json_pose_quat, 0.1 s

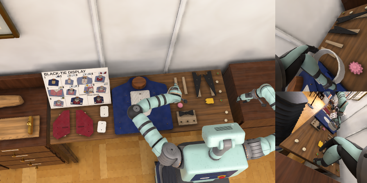R 399 -336 1002, 0 0 -100, 20 98 0, 17, tips 13 19 104, 13 60 105, 5 36 62. L 513 88 961, -1 -1 -100, -96 28 1, 81, tips 12 21 98, 18 -97 100, 3 -98 101. Base. Camera -232 482 2761, 40 -7 -91, -10 -99 3
{"right": {"position": [0.399, -0.336, 1.002], "rotation": [0.002, -0.101, -0.995, 0.001], "gripper": 0.017, "thumb": [0.013, 0.019, 0.104], "index": [0.013, 0.060, 0.105], "middle": [0.005, 0.036, 0.062]}, "left": {"position": [0.513, 0.088, 0.961], "rotation": [0.004, 0.601, -0.799, 0.000], "gripper": 0.081, "thumb": [0.012, 0.021, 0.098], "index": [0.018, -0.097, 0.100], "middle": [0.003, -0.098, 0.101]}, "base": [0.000, 0.000, 0.000]}

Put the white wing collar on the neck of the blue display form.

{"right": {"position": [0.399, -0.337, 1.002], "index": [0.013, 0.061, 0.105]}, "left": {"rotation": [0.003, 0.600, -0.800, -0.001], "thumb": [0.011, 0.017, 0.099], "index": [0.017, -0.085, 0.104], "middle": [0.005, -0.090, 0.103]}}
